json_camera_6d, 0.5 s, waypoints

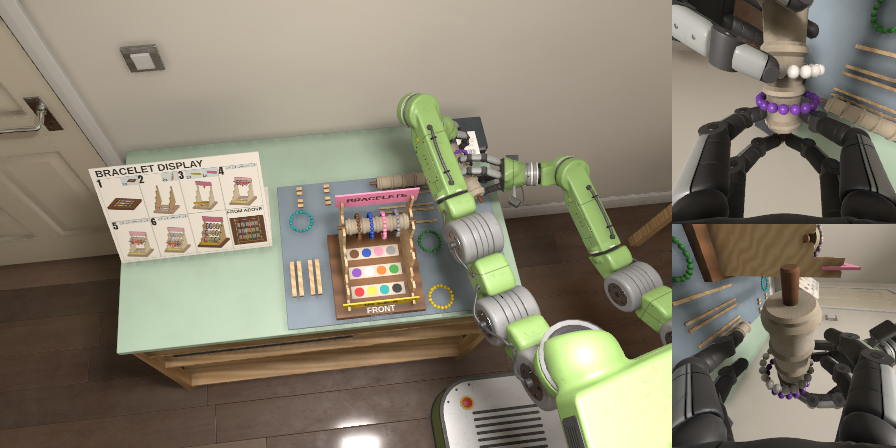R 330 -124 1445, -97 1 26, -24 -37 -90, 90, tips 19 -53 147, 18 53 147, -18 53 147, -18 -53 146. L 297 -203 1468, 45 19 87, -81 49 32, 29, tips 19 22 145, 18 -23 146, -18 -10 144, -18 9 144. Base. Camera 1474, 1 -42 -91
{"right": {"position": [0.330, -0.124, 1.445], "rotation": [-0.091, 0.928, -0.362, -0.240, -0.374, -0.896], "gripper": 0.090, "thumb": [0.019, -0.053, 0.147], "index": [0.018, 0.053, 0.147], "middle": [-0.018, 0.053, 0.147], "ring": [-0.018, -0.053, 0.146]}, "left": {"position": [0.297, -0.203, 1.468], "rotation": [0.370, 0.850, -0.375, -0.811, 0.493, 0.316], "gripper": 0.029, "thumb": [0.019, 0.022, 0.145], "index": [0.018, -0.023, 0.146], "middle": [-0.018, -0.010, 0.144], "ring": [-0.018, 0.009, 0.144]}, "base": [0.000, 0.000, 0.000]}

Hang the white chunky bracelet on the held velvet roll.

{"right": {"position": [0.380, -0.122, 1.434], "rotation": [-0.092, 0.922, -0.377, -0.250, -0.388, -0.887], "gripper": 0.083, "thumb": [0.019, -0.048, 0.147], "index": [0.018, 0.048, 0.147], "middle": [-0.018, 0.048, 0.147], "ring": [-0.018, -0.047, 0.146]}, "left": {"position": [0.297, -0.204, 1.465], "rotation": [0.370, 0.854, -0.367, -0.813, 0.489, 0.318], "gripper": 0.014, "thumb": [0.019, -0.008, 0.130], "index": [0.017, 0.017, 0.123], "middle": [-0.019, 0.014, 0.131], "ring": [-0.019, -0.013, 0.133]}, "base": [0.000, 0.000, 0.000]}
